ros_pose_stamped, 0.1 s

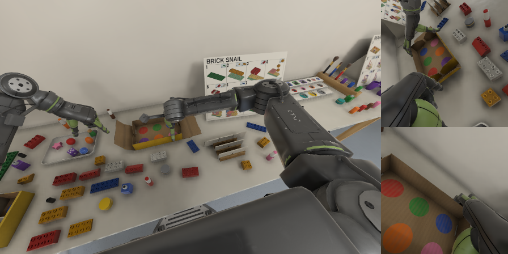R 494 -26 27, -3 2 -100, 100 1 -3, 96, tips 16 -37 106, 21 130 107, 4 130 108, -13 131 105, -31 124 85. L 487 284 106, 0 18 -98, -1 98 18, 64, tips 15 7 125, 15 -100 125, 6 -44 74, -10 -40 66, -21 -39 59. Base. Head -15 51. Camera 92 -19 515, 61 -16 -78, -26 -97 0
right_pose: {position: {x: 0.4945, y: -0.0258, z: 0.0274}, orientation: {x: -0.702, y: -0.712, z: 0.003, w: 0.020}}
right_gripper: {position: 0.0960}
right_thumb: {thumb_x: 0.0155, thumb_y: -0.0365, thumb_z: 0.1062}
right_index: {index_x: 0.0212, index_y: 0.1300, index_z: 0.1068}
right_middle: {middle_x: 0.0039, middle_y: 0.1304, middle_z: 0.1081}
right_ring: {ring_x: -0.0126, ring_y: 0.1308, ring_z: 0.1045}
right_little: {little_x: -0.0306, little_y: 0.1239, little_z: 0.0849}
left_pose: {position: {x: 0.4865, y: 0.2836, z: 0.1057}, orientation: {x: 0.007, y: -0.996, z: -0.089, w: 0.001}}
left_gripper: {position: 0.0636}
left_thumb: {thumb_x: 0.0154, thumb_y: 0.0068, thumb_z: 0.1246}
left_index: {index_x: 0.0150, index_y: -0.1001, index_z: 0.1255}
left_middle: {middle_x: 0.0062, middle_y: -0.0435, middle_z: 0.0739}
left_ring: {ring_x: -0.0097, ring_y: -0.0403, ring_z: 0.0659}
left_little: {little_x: -0.0214, little_y: -0.0391, little_z: 0.0594}
base: {forward: 0.0000, left: 0.0000, turn_left: 0.000}
head: {pan: -0.264, tilt: 0.894}

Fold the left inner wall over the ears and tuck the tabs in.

right_pose: {position: {x: 0.4929, y: -0.0273, z: 0.0110}, orientation: {x: -0.704, y: -0.710, z: -0.004, w: 0.005}}
right_thumb: {thumb_x: 0.0189, thumb_y: -0.0256, thumb_z: 0.1140}
right_index: {index_x: 0.0211, index_y: 0.1222, index_z: 0.1117}
right_middle: {middle_x: 0.0045, middle_y: 0.1304, middle_z: 0.1082}
right_ring: {ring_x: -0.0126, ring_y: 0.1307, ring_z: 0.1046}
right_little: {little_x: -0.0308, little_y: 0.1243, little_z: 0.0834}
left_pose: {position: {x: 0.4873, y: 0.2887, z: 0.0795}, orientation: {x: 0.006, y: -0.994, z: -0.107, w: 0.002}}
left_gripper: {position: 0.0599}
left_thumb: {thumb_x: 0.0154, thumb_y: 0.0020, thumb_z: 0.1252}
left_index: {index_x: 0.0150, index_y: -0.0961, index_z: 0.1261}
left_middle: {middle_x: 0.0062, middle_y: -0.0435, middle_z: 0.0725}
left_ring: {ring_x: -0.0097, ring_y: -0.0403, ring_z: 0.0649}
left_little: {little_x: -0.0213, little_y: -0.0391, little_z: 0.0584}
base: {forward: 0.0000, left: -0.0001, turn_left: 0.000}
